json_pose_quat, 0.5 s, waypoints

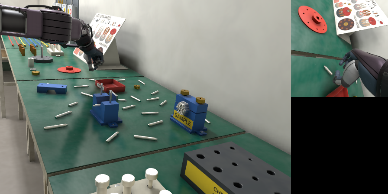R 620 24 45, 18 -19 -96, 73 68 0, 9, tips 14 24 90, 15 55 91, 5 36 62, -8 34 55, -18 33 50. Base. Camera 158 -946 312, 58 75 -32, 81 -58 11
{"arm": {"position": [0.620, 0.024, 0.045], "rotation": [0.122, 0.395, 0.909, -0.054], "gripper": 0.009, "thumb": [0.014, 0.024, 0.090], "index": [0.015, 0.055, 0.091], "middle": [0.005, 0.036, 0.062], "ring": [-0.008, 0.034, 0.055], "little": [-0.018, 0.033, 0.050]}, "base": [0.000, 0.000, 0.000]}

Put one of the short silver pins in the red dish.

{"arm": {"position": [0.620, 0.024, -0.001], "rotation": [0.121, 0.393, 0.910, -0.052], "thumb": [0.014, 0.023, 0.090], "index": [0.015, 0.054, 0.091], "middle": [0.005, 0.037, 0.061]}}
